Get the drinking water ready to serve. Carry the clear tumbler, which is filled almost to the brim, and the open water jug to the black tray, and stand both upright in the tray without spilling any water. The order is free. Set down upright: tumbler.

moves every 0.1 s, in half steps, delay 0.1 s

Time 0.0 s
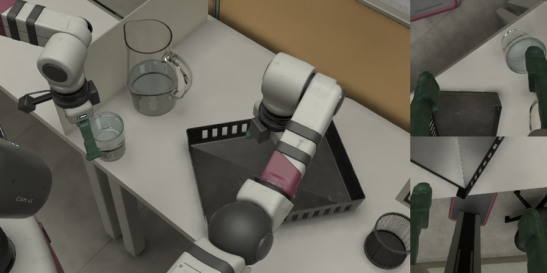C555 R532708383500600500548500412100e514669327 L442723405500600500452500588100e387661426

hold
R500494500 L500494500e500494500
R500480500e500480500 L500480500e500480500
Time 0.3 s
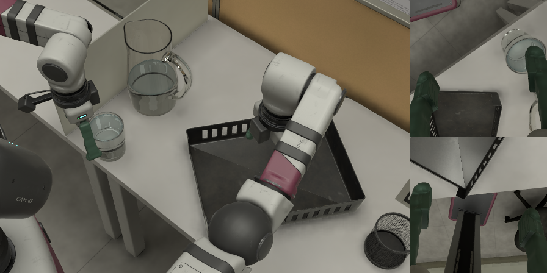C555 R532708383500600500548500412100e514669327 L442723404500600500452500588100e387661426

R500464500e500466500 L500464500e500464500
R500458498e500460500 L500458498e500456500
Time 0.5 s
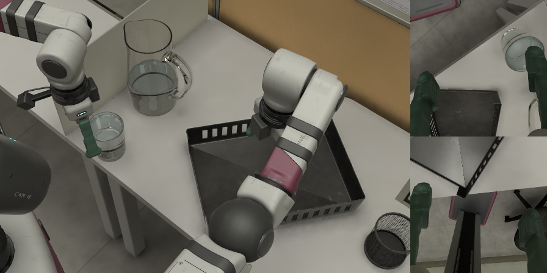C555 R532705383500600500548500412100e514667327 L442720405500600500452500588100e387659426

R500462498e500462500 L498462498e500460500
R500474498e500474500 L498474498e498478500
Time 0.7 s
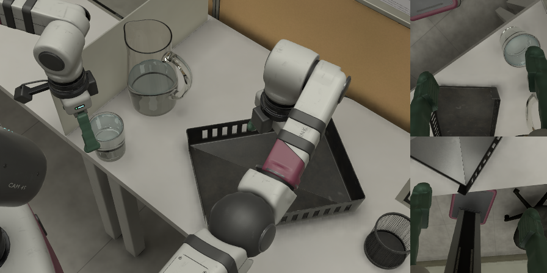C555 R532700383500600500548500412100e514662327 L442715404500600500452500588100e387654426

R500492500 L500490500e500494500
hold
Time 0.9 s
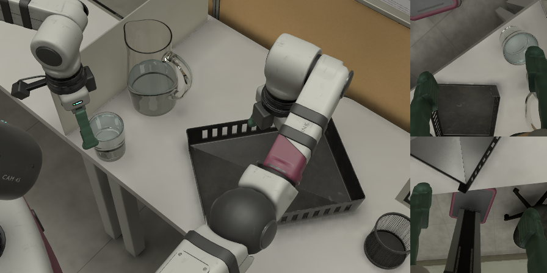C555 R532698382500600500548500412100e514659327 L442712404500600500452500588100e387651426

hold
hold
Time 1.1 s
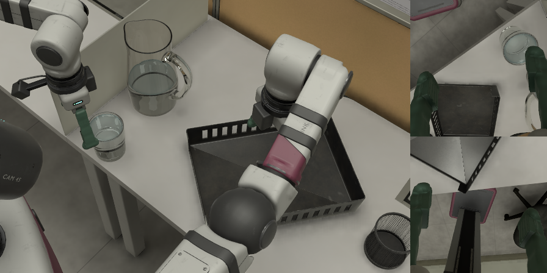C555 R532698383500600500548500412100e514659327 L442713404500600500452500588100e387651426

hold
R502498496 L500500498500498500500
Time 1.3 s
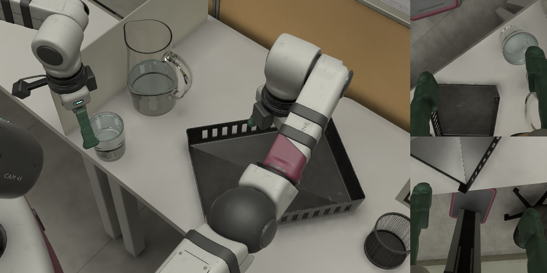C555 R532698383500600500548500412100e514659327 L442713405500600500452500588100e387651426

R509498495502502500500 L500504498498496498500
R521498492504506502500 L504510498494490497500
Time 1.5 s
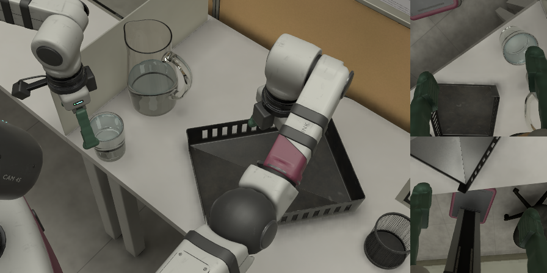C555 R533698382500600500548500412100e514659327 L442713404500600500451500587100e387652426

R534498484506508503500 L508516497490482497500
R551498474508510501500 L511522495484476496500
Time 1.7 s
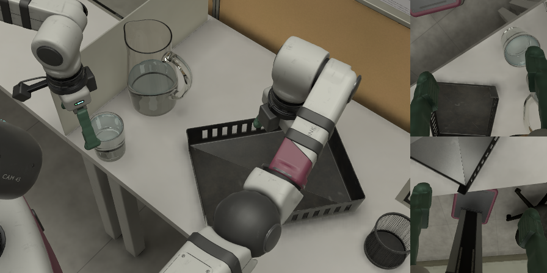C555 R536698381499600502545502411100e516659326 L443714404501600497447503585100e387651425

R564498465510514501500 L509526493482472496500
R569496458512516503500 L509526489480470496500
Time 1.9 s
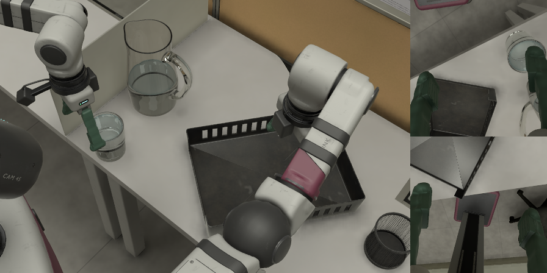C555 R542698378499600505541505409100e519661323 L444717404503600491439509579100e386654425

R572498452512516501500 L509526489481470494500
R570498450510516499500 L507528489481470494500
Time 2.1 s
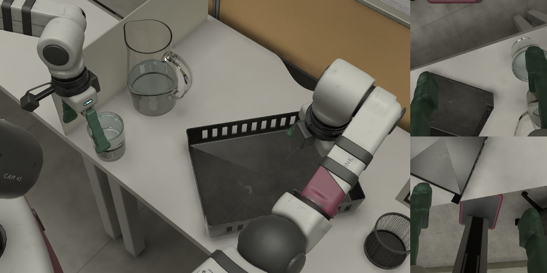C555 R550697373498599510535510407100e523662319 L445720403507598484430516570100e384657425

R567498445510516499500 L506528487481470494500
R565498443510516499500 L503526488481468494500
